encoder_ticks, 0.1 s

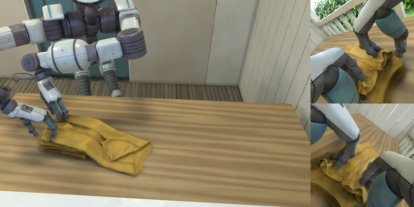R joints 137 75 -102 106 121 -57 -48, 682 -337 90, 3 7 -100, 35 93 8, 50, tips 21 23 153, 30 94 154, 5 93 154. L joints 136 -8 -97 103 69 -110 133, 576 -274 88, 6 4 -100, -89 -45 -7, 53, tips 22 -23 153, 30 -95 155, 6 -96 154. Torso joints 271. Base. Camera 1644 -183 944, -73 27 -63, 34 94 0
3607,2901,890,3257,3429,1404,1500,50,21,23,153,30,94,154,5,93,154,3599,1953,948,3214,2834,796,3565,53,22,-23,153,30,-95,155,6,-96,154,271,0,0,2048

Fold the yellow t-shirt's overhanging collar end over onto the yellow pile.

3606,2903,892,3256,3430,1400,1497,50,21,22,153,30,93,154,6,93,154,3598,1951,949,3215,2836,794,3568,51,22,-22,153,30,-93,155,6,-93,154,271,0,0,2048
